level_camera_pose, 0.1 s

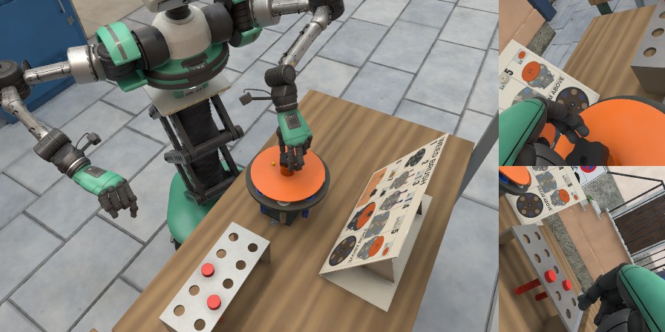R -341 714 483, 20 87 -45, 92 -32 -21, 27, tips 15 18 124, 15 76 125, 7 44 74, -10 40 66, -21 39 60. L 66 744 667, -2 100 0, -35 -1 94, 55, tips 15 -12 124, 24 -82 125, 7 -82 125, -10 -41 65, -22 -39 59. Base. Camera 966, -4 76 65, 100 5 0
R415679371520587455592468479027t500500500i500500500m500500500r500500500l500500500 L516686417498600500465499594055t500500500i500500500m500500500r500500500l500500500 B500500500

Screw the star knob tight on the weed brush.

Ri500501500m500500499 L517686417499600500426499567055r500501500
